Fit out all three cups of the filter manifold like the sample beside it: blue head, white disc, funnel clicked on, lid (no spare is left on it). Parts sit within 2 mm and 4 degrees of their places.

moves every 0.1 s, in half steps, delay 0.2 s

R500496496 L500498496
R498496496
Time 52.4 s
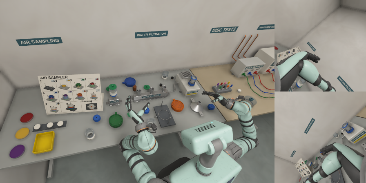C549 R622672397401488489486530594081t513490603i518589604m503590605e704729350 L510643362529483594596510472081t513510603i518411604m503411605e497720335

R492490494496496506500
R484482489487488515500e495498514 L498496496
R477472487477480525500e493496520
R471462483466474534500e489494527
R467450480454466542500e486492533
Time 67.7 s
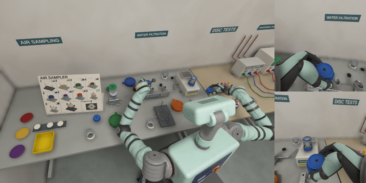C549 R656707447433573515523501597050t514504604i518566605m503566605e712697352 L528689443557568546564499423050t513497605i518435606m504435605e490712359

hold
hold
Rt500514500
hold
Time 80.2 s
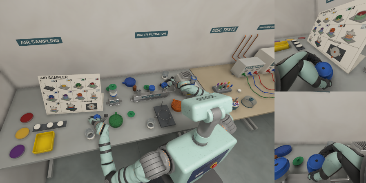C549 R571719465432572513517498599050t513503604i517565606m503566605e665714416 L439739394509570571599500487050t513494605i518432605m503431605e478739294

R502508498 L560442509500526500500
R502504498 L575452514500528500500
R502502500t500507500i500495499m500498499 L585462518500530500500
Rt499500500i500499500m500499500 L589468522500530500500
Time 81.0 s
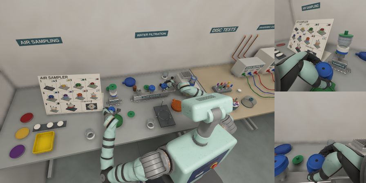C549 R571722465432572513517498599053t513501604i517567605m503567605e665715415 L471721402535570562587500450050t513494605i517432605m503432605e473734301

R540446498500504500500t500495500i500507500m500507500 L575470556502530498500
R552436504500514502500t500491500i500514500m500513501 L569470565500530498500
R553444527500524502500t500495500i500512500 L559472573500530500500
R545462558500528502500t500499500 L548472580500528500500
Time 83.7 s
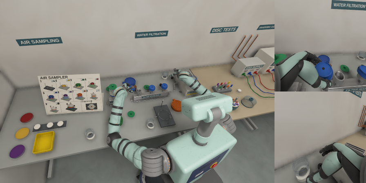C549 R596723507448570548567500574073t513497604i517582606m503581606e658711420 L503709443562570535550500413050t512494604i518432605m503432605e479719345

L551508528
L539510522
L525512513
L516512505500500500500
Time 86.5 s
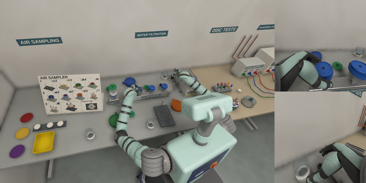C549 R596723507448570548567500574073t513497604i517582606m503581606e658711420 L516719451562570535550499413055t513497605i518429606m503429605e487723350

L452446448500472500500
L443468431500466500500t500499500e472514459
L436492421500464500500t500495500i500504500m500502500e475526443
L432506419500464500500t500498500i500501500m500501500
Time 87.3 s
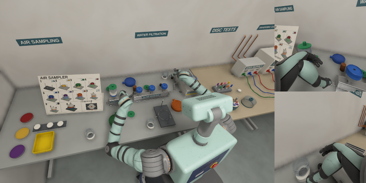C549 R596723507448570548567500574073t513497604i517582606m503581606e658711419 L490712424540570559583499444047t513490605i518432606m503431605e475728329

L425522430500462502500
L423522432500462502500
L421520436498462500500
L419520440498462500500t501500500
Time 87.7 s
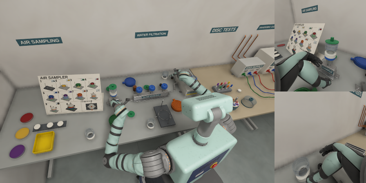C549 R596723507448570548567500574073t513497604i517582606m503581606e658711419 L473717410522570568595500470048t512491605i518431606m503431605e474733315

L419522444500462500500
L414522446500462502500
L412520448498462502500e499502470
L412518452498462500500e497498478
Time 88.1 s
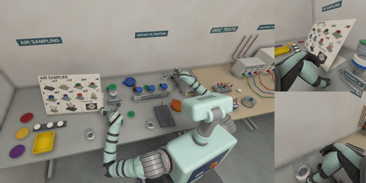C549 R596723507448570548567500574073t513497604i517582606m503581606e658711420 L454722398502570571600499498048t513491605i518431606m503430605e475735305

L410518456500462500500e499500486
L410520460500460502500e498498494
L408520462500460502500e496496502
L408518464500462500500e494494508
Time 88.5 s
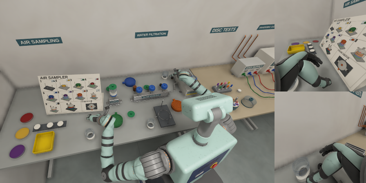C549 R596723507448570548567500574073t513497604i517582606m503581606e658711420 L433727388482570569596499526048t513491605i518431606m503430605e474735301

L408518464498462500500e489490516
L406516465498460502500e487486521
L405516469500462502500e487482529
L409516474500464500500e486478533
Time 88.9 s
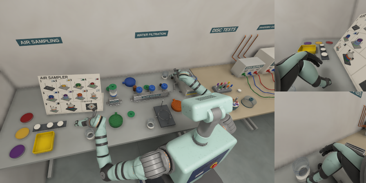C549 R596723507448570548567500574073t513497604i517582606m503581606e658711420 L412731380463571560585499553048t513491605i518431606m503430605e472733303

L415514474500466502500e484474537
L419512476500468502500e482472539
L427510478500470502500e482468543
L457506486500480500500
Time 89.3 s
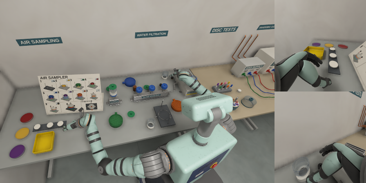C549 R596723507448570548567500574073t513497604i517582606m503581606e658711419 L392734375449571549569499573048t513491605i518431606m503430605e468727310

hold
hold
L502498498
hold
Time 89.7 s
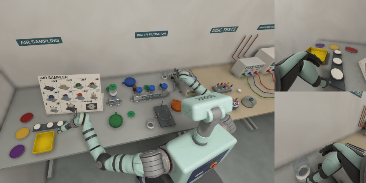C549 R596723507448570548567500574073t513497604i517582606m503581606e658711419 L386736373445571545562499578048t513491605i518431606m503430605e467725314

Lt499502500i499497500m500504499
Lt500508501i498494501m500517491
Lt500514500i496486500m501529476
Lt500516499i496486499m502527464
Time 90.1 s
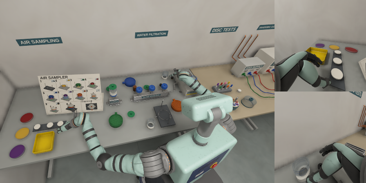C549 R596723507448570548567500574073t513497604i517582606m503581606e658711419 L386736373445571545562499578049t513493605i517428606m503436603e467725314

Lt500510499m502516470
Lt500508498i498494498
Lm500502494
Lm500500495
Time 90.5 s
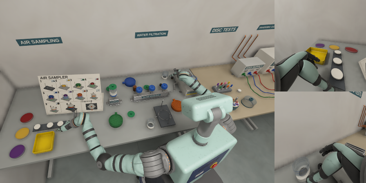C549 R596723507448570548567500574073t513497604i517582606m503581606e658711419 L386736373445571545562499578058t513508604i513413605m505463567e467725314

Lt500501500
R498500502 L500498500t500492501i500504501
R483514517 L492504508498500502500t500489498i500509499
R468526531498500500500 L483510513t500487495i500511495
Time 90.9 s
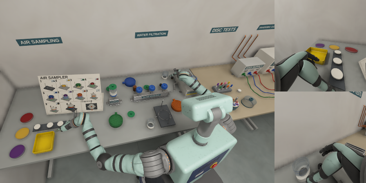C549 R596723507448570548567500574073t513497604i517582606m503581606e657711420 L386736373445571544562499578060t513510603i513412604m505463562e467725314

R462530536 L481514515t500491494i500513488
R464528534 L483512513i500510488
R471522527 L485510511t497501492i500503494
R477518519t500504500i500497500m500497500 L487508511i500501497
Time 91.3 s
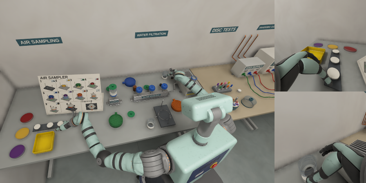C549 R588730515448571547567500574073t513497604i517582606m503581606e646711422 L382740377444571544562501578031t518490603i513429595m505463562e466722318

R485512513t500505500i500496500m500496500 L488508509
R492506508t500505500 L488508509t499504490
R496502502t500505500i500496500m500496500 L490506510t500499493
Rt500505500m500496500 L492506508t500499499i500502499
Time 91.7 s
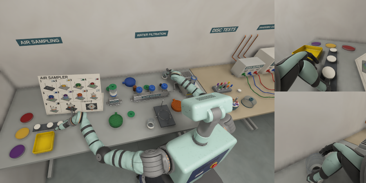C549 R584734518448571547567500574065t513501605i517578606m503578606e640711423 L378743380444571544562501578035t513494596i513430592m505463562e466719322

Rt500505500i500496500m500496500 L492504506t500501500i500500499
Rt500505500i500497500m500495500 L494504506t500499498
Rt500505500i500496500m500495500 L496502506t499498497i500499500
Rt500499500i500501500m500500499 L496500504t500498497i501504500
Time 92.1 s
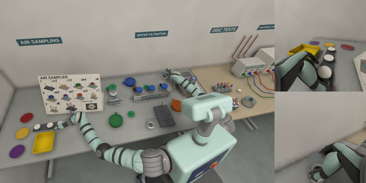C549 R584734519448571547567500574057t513506604i517575606m503574606e639711423 L376745382444571544562501578034t513493594i513431591m505463562e466716326

Rt500505500i500499500m500499499 L498500500t500495498
Rt500511500i500495500m501498499 L500498500t501495499i501505500
Rt500515499i500492500m501495500 Lt501495500i500505501
Ri500492500 Lt501496500i500505500
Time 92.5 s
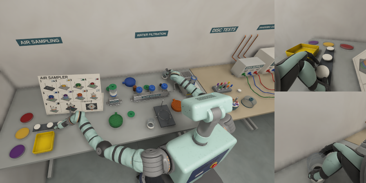C549 R584734519448571547567500574055t513507605i517574606m503574605e639711423 L374745383444571544562501578027t513488590i514435591m505463562e466715328

Rt501514499i500491500m500493500 Lt500497500i500505500
Rt501513499m500493499 Lt500497500i500505500
R502496498 Lt499500499i500502499
Re500494504 Lt500498499i501504498m500500497
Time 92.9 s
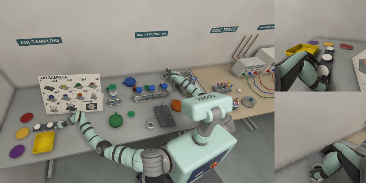C549 R584734519448571547567500574054t513508605i518574606m503574605e639711423 L374745383444571544562501578023t514486591i514438592m505463562e466715328

Lt500497499
Lt500496499i501504499
Lm500500497
hold
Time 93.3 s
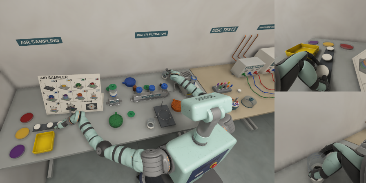C549 R584734519448571547567500574053t513508605i518573606m503573605e640710424 L374745383444571544562501578023t514486591i514438591m505463559e466715328

hold
Li500506498m500500497
R504496498 L506496498
hold
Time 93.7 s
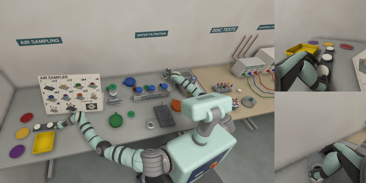C549 R584734519448571547567500574053t513508605i518573606m503573605e640710424 L374745383444571544562501578023t514485591i514438592m505463557e466715328

R504498498
L504496496
hold
hold
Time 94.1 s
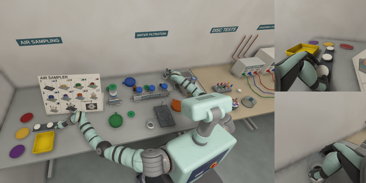C549 R584734519448571547567500574053t513508605i518573606m503573605e640710424 L375745383444571544562501578023t514485591i514438592m505463555e466716328

R502480496 L504480498500502500500
R502456496500498502500 L508456500500506500500
R505434486500492502500 L528440503500516500500e492504468
R507420470500486500500 L554432505500526500500
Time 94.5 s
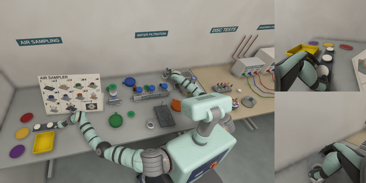C549 R584730519447571547567501574053t513508605i518573606m503573605e641709424 L376741383445571545564500577023t514485591i514438592m505463555e465716326

R513420447502484500500 L574432510500530500500
R518430427502484500500e558490493 L584438512500532500500
R518440423500486500500e559488489 L587446516500534500500
R516448427498486500500 L589450518500534500500
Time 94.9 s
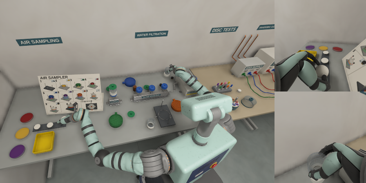C549 R586714508442570542558500581053t513508605i518573606m503573605e652706423 L390727385456571556579501561023t514485591i514438592m505463555e465721315

R513458439498488500500 L591454520500534498500e505514482
R510468452500490500500 L593458522500534498500e505510488
R505480472 L593458522500534498500e506510496
L593460522500534498500e506508502
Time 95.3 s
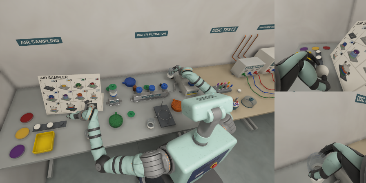C549 R589705494439570537551499586053t513508605i518573606m503573605e662704421 L411718390471571565592501540023t514485591i514438592m505463555e466725310

L595464525500534498500e506506508
R500496498 L595464527500534500500e505504514
L595464527500534500500e505502518
L595466529500534498500e503500524
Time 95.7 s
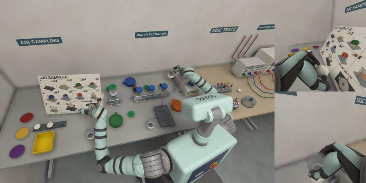C549 R589704493439570536550500586053t513508605i518573606m503573605e662704421 L432710396488571570599501515023t514485591i514438592m505463555e468726311

L595470531500536498500
L595472531500536498500
L595472533500534498500
L594474535500534498500
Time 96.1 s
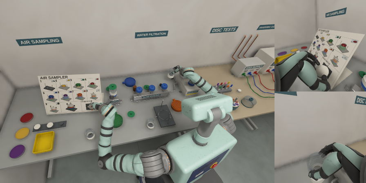C549 R589704493439570536550500586053t513508605i518573606m503573605e662704421 L453704403507571570599501489023t514485591i514438592m505463555e469726317

L596478537500534498500
L596480539502534498500
L594484541502534500500
L594488545500534500500
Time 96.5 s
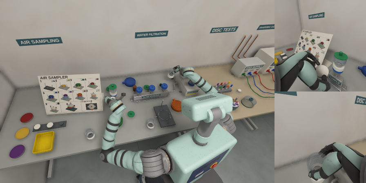C549 R589704493439571536550500586053t513508605i518573606m503573605e662704421 L474699411524571566594501465023t514485591i514438592m505463555e471724326

L592490546500534498500
L592492546500534498500
L592496548500534498500
L590500550500534498500
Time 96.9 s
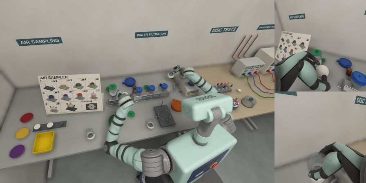C549 R589704493439571536550500586053t513508605i518573606m503573605e662704421 L495698421540571558582501443023t514485591i514438592m505463555e475722337

L588504552500534498500
L587508556502534498500e546500548
R500496496500498500500 L585510558502534500500e550500546
L585512558502534500500
